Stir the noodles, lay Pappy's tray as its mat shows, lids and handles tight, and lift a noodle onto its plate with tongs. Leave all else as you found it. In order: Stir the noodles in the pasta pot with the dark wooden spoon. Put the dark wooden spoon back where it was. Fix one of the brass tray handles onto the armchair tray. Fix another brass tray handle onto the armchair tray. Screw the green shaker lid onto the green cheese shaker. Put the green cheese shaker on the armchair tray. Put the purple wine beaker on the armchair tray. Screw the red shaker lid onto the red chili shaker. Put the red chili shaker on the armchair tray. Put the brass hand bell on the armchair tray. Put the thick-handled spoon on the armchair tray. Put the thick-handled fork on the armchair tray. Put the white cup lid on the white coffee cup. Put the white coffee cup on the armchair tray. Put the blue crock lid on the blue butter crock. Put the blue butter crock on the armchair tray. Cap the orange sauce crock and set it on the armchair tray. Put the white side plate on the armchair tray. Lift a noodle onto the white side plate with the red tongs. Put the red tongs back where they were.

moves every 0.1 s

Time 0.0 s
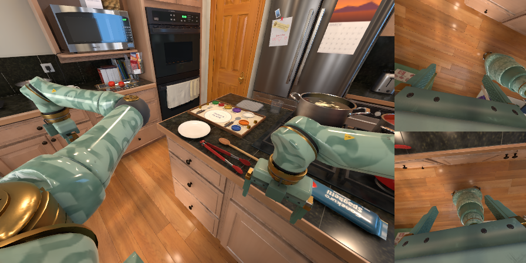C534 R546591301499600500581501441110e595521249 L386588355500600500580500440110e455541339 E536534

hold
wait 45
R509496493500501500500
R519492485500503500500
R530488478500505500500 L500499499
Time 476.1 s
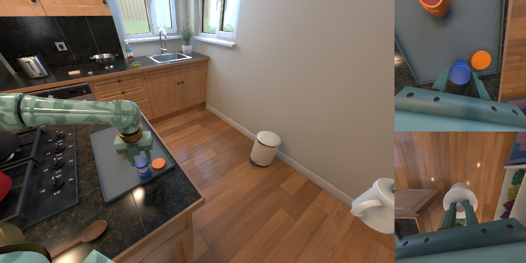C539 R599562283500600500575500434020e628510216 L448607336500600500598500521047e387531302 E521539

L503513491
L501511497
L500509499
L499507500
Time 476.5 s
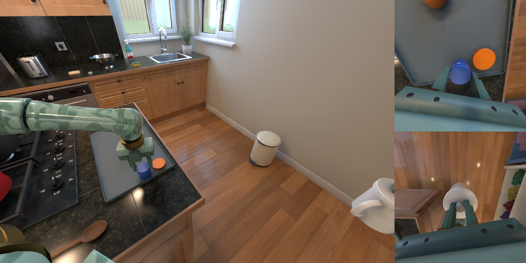C539 R599562282500600500575500434020e628510216 L449611335500600500598500521047e388532303 E521539

hold
hold
hold
L499504499
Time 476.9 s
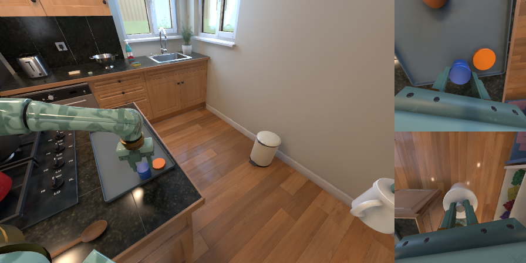C539 R599562283500600500575500434020e628510216 L449611335500600500598500521047e388532303 E521539

L499506499
L499508499
L499510500
L499511500
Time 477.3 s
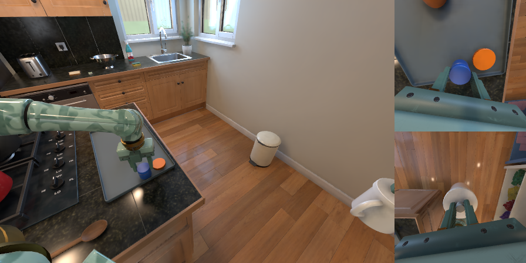C539 R599562283500600500575500434020e628510217 L449612335500600500598500521047e388533304 E521539

L499512499
hold
hold
hold
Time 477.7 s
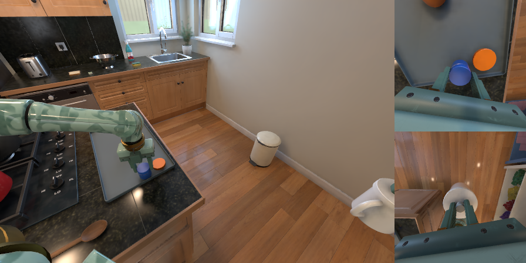C539 R599562283500600500575500434020e628510217 L449613335500600500598500521047e388533304 E521539

L499502500
L499496500
L499488500
L500481499
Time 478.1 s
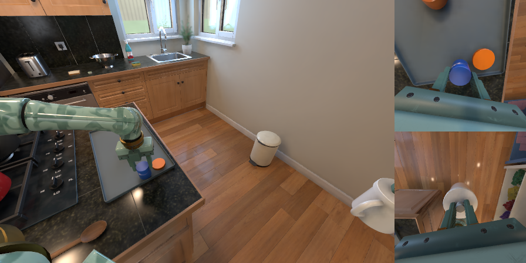C539 R599562282500600500575500434020e628510216 L449609335500600500598500521047e387532302 E521539

L500482498
L500487499
L500493500
hold
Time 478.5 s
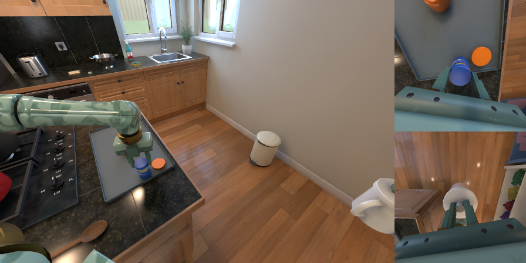C539 R599562282500600500575500434020e628510216 L449605335500600500598500521047e386531302 E521539

hold
hold
L499507500
L499514500
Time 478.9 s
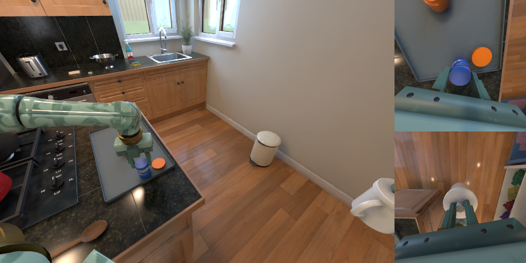C539 R599562282500600500575500434020e628510216 L449607335500600500598500521047e387531302 E521539

L500515500
L500512500
L500509499
L499507499501500500512
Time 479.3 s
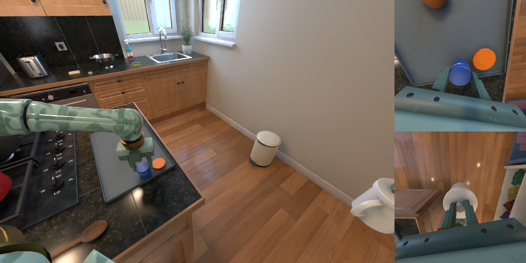C539 R599562282500600500575500434020e628510216 L449612335500600500598500521047e388533303 E521539

hold
hold
hold
hold
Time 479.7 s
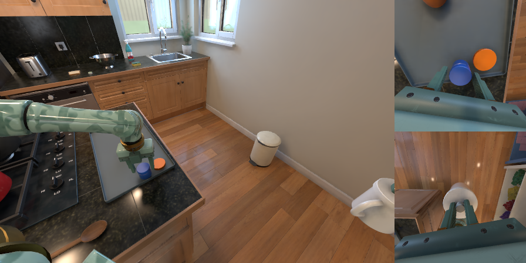C539 R599562282500600500575500434020e628510216 L449612335500600500598500521059e387533303 E521539

L500496500
L500492500
L500490499
L500491499
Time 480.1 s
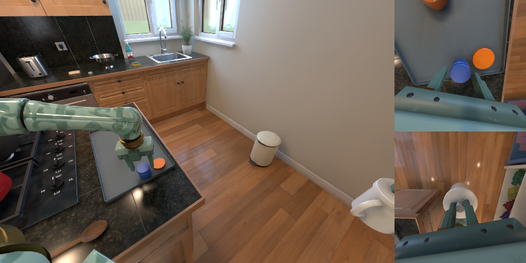C539 R599562282500600500575500434020e628510216 L449609335500600500598500521059e387532302 E521539

L500494500
L500498500
hold
L500500499500500500465
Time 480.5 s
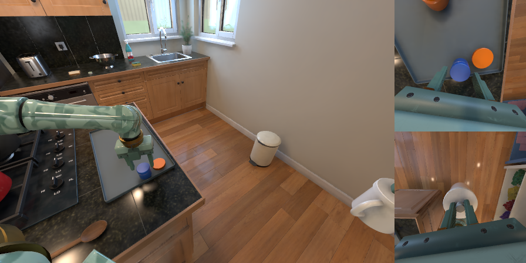C539 R599562282500600500575500434020e628510216 L449609335500600500598500521059e387532302 E521539

hold
hold
hold
hold
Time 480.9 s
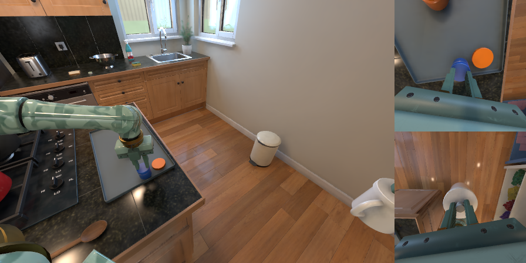C539 R599562282500600500575500434020e628510216 L449609335500600500598500521024e387532302 E521539

L499503500
L499507500
L500509499
L499513499
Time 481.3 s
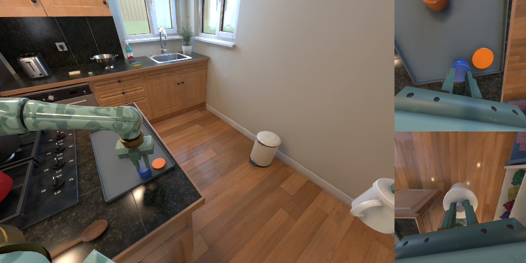C539 R599562283500600500575500434020e628510217 L449609336500600501598500521024e387532303 E521539

L499516499
L499517499
L499501501500500500500
hold
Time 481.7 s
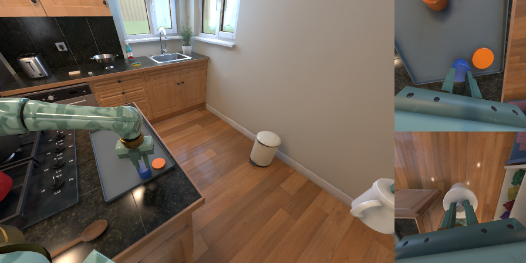C539 R599562282500600500575500434020e628510216 L449609335500600501598500521024e387532303 E521539

hold
L500501499
hold
L500500500
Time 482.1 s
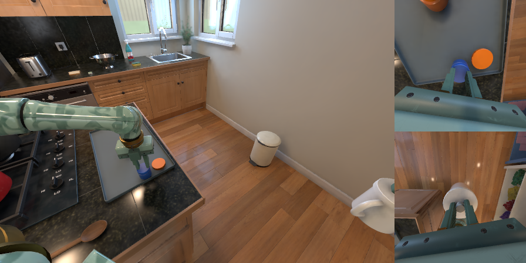C539 R599562283500600500575500434020e628510216 L449609335500600501598500521024e387533303 E521539

L500498499
L499496498500500500535
hold
hold
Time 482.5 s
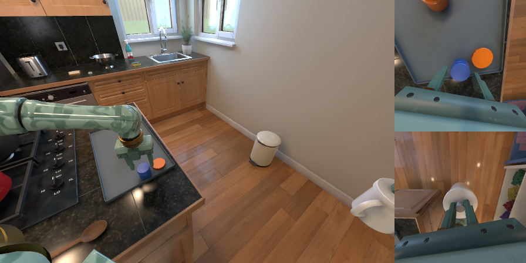C539 R599562282500600500575500434020e628510216 L449608335500600501598500521059e387532302 E521539

hold
L500501500
L500504499
L500506499
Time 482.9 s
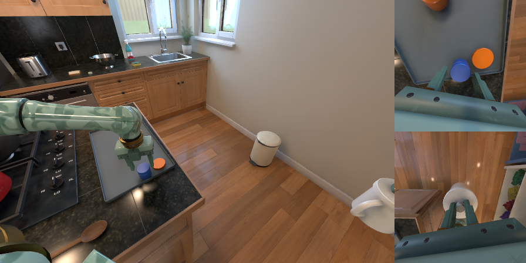C539 R599562282500600500575500434020e628510216 L449609335500600501598500521059e387533302 E521539

L500507499
L500506500
hold
hold
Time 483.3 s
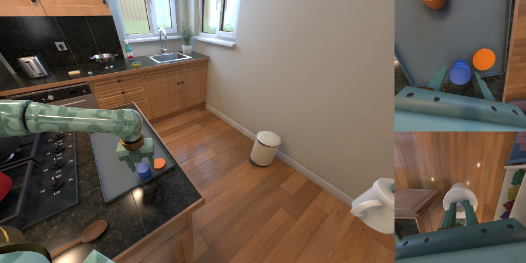C539 R599562282500600500575500434020e628510216 L449611335500600501598500521059e387533303 E521539

L500500499500500500460
L499500499500500500460
L499500499500500500460
L500500500500500500490
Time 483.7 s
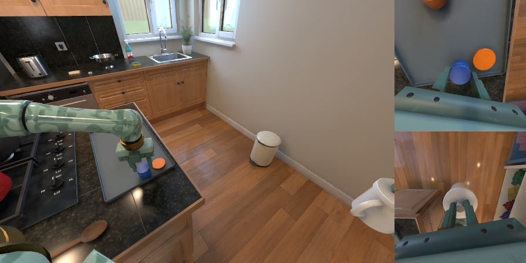C539 R599562282500600500575500434020e628510216 L449612335500600501598500521047e387533303 E521539

L500499500500500500490
L500494500500500500490
L500486499
L500482499
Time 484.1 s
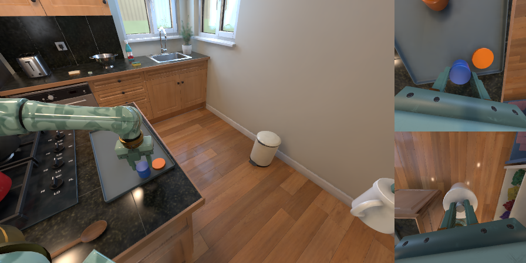C539 R599562282500600500575500434020e628510216 L449608335500600501598500521047e387533302 E521539

L500482500
L500488500
hold
hold
